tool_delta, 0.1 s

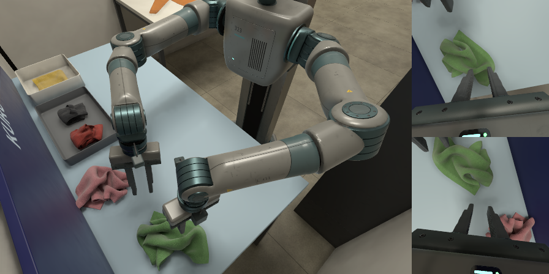R -194 660 314, -4 97 -24, -97 -9 -21, 37. L -46 656 206, -11 99 -2, 84 10 53, 37. Base. Camera 765, 0 79 62, 100 0 0

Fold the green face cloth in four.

R524481507499497522500 L460508500494498512500 B500500500
